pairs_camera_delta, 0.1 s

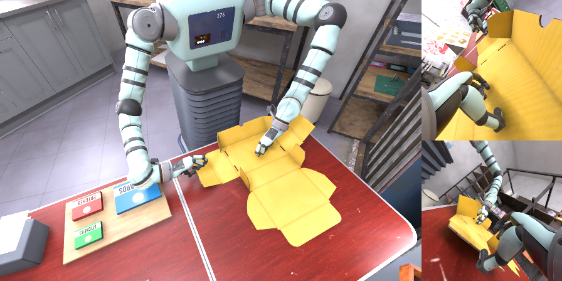R -33 99 708, 67 33 67, 68 -63 -37, 31, tips 14 8 91, 13 67 92, 5 37 62. L 213 44 798, 5 66 75, 71 -55 44, 29, tips 12 -11 90, 14 -69 91, 5 -37 62. Base. Camera 636, -5 -66 -75

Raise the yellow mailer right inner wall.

R: position x=-1 y=+19 z=+16 rotation rx=-2.3 ry=-6.4 rz=+5.8 grip=-3 thumb thumb_x=-1 thumb_y=+3 thumb_z=+0 index index_x=+0 index_y=-1 index_z=+0 middle middle_x=+0 middle_y=+0 middle_z=-1 | L: position x=+1 y=+8 z=+10 rotation rx=+0.2 ry=-0.5 rz=+0.1 grip=+2 thumb thumb_x=+3 thumb_y=+0 thumb_z=+0 index index_x=-2 index_y=-4 index_z=+3 middle middle_x=+0 middle_y=+0 middle_z=+0 | base forward=+0 left=+0 turn_left=+0.0
